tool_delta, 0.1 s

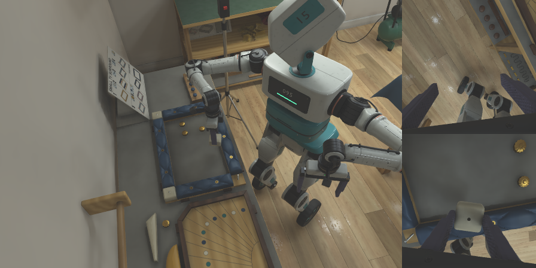R -46 1122 915, 0 100 0, 13 0 99, 56. L 341 1065 572, 0 100 0, -98 0 20, 128. Base. Camera 1242, -8 76 64, 99 10 0

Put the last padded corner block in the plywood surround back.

R457453504501500483490 L500500500500500500500 B500500500
